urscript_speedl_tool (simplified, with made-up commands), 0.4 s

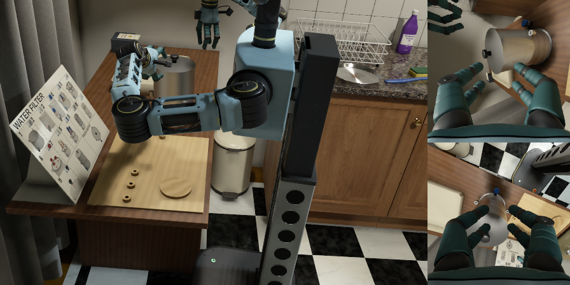R 15 552 1531, 0 100 0, 35 0 -94, 30, tips 19 -23 131, 19 24 131, -19 24 131, -19 -23 131. L -152 587 1379, 26 47 84, -14 88 -45, 50, tips 19 33 131, 19 -33 131, -19 -33 131, -19 33 131. Base. Camera 1681, 4 54 84, 100 -7 0

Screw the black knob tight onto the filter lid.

halt
